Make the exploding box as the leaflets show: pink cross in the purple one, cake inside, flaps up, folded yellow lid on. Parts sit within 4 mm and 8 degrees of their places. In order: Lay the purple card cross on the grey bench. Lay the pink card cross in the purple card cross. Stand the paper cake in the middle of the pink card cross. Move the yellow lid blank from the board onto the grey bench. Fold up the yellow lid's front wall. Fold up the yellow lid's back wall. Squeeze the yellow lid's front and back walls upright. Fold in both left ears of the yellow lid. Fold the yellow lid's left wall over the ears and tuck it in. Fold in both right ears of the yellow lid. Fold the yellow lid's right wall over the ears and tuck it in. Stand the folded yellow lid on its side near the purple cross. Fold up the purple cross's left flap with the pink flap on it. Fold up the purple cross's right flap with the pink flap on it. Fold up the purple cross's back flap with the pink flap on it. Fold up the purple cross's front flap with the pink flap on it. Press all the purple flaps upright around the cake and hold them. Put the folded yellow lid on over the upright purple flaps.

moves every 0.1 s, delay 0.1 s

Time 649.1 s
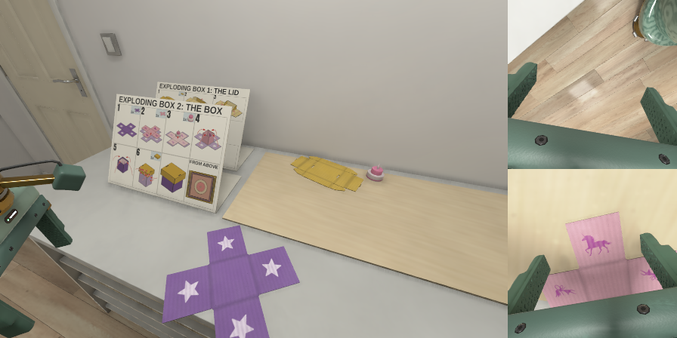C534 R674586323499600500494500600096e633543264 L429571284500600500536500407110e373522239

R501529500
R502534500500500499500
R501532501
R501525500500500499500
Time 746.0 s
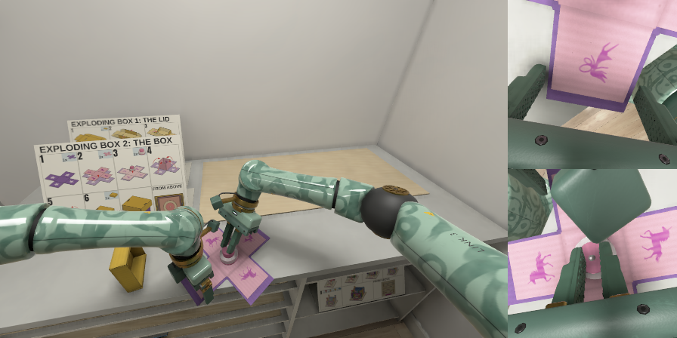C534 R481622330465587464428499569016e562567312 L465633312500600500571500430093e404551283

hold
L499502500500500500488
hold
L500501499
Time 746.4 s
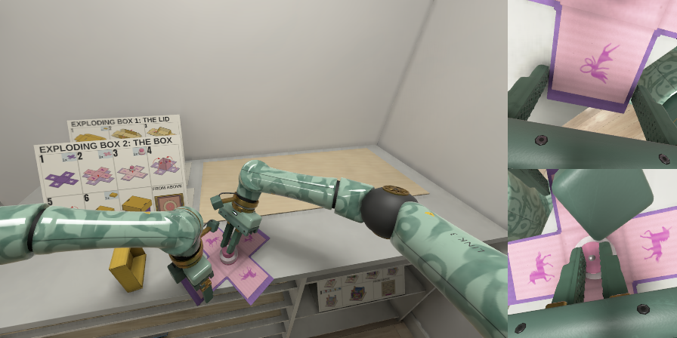C534 R481622330465587464428499569016e562567312 L465633312500600501572501430086e404551283

hold
L500500499498500500500
L500496499495500503494
L501490500492500506500
L503484502494500505500
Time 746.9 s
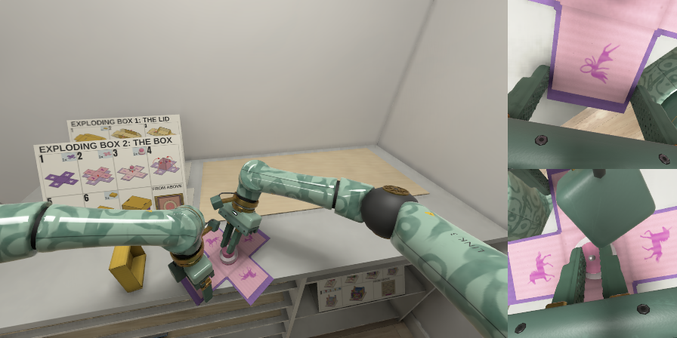C534 R481622329465587464428499569016e562567311 L465632312495600496572501430086e409549285

L505481504499500500500
L507479507505500495500
L509479509509500492500
L512481512509500491500
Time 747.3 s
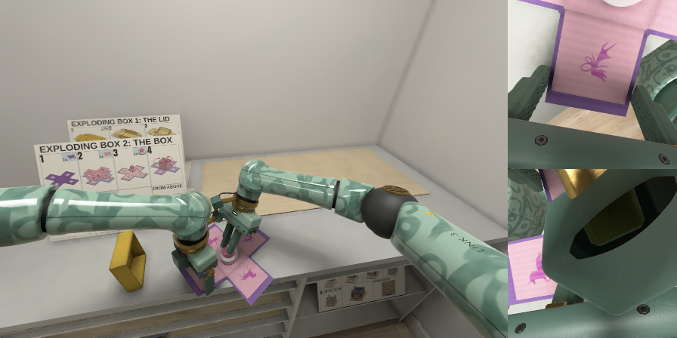C534 R481622329465587464428499569016e562567312 L467624314497600497572500430086e407544285

L514483514508500491500
L516486516509500491500
L517489518510500490500
L518493519510500490500
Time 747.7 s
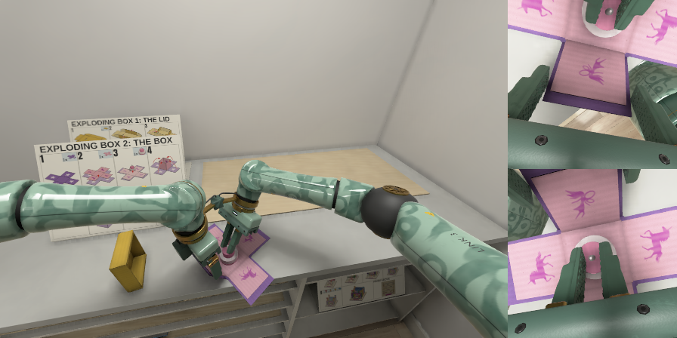C534 R481622329465587464428499569016e562567312 L473617320510599510571500430086e405544284

L519496520510500490500
L519499520511501489500
L517502517511501489500
L515505515509500491500
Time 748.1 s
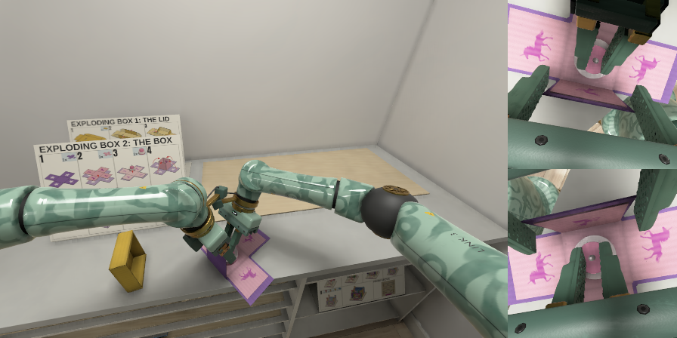C534 R481622329465587464428499569016e562567311 L481616329524594525572500430086e404550283

L512506513507500493500
L507505507
L502503502
R501505499
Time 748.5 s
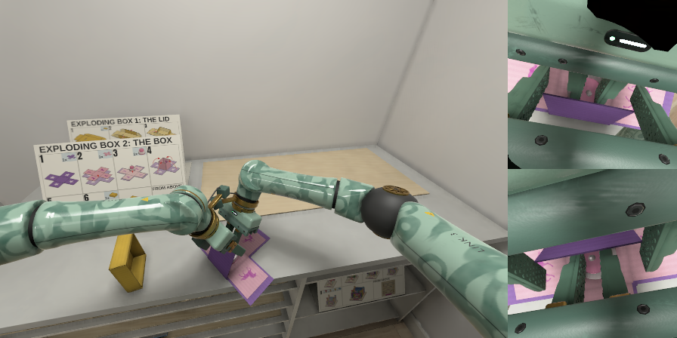C534 R481622329465587464428499569016e562567312 L485617333532589533572500430086e405554283

hold
R501505500500500499500
L499502500500500500520
hold
hold
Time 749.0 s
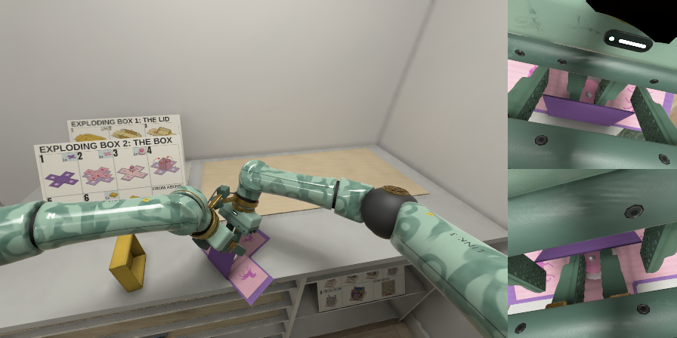C534 R481622329465586464428499569016e562567312 L485618333532589533572500430106e404554283

hold
R501502500 L499498499
R504486503 L495485494
R506469506e506479505 L491472490
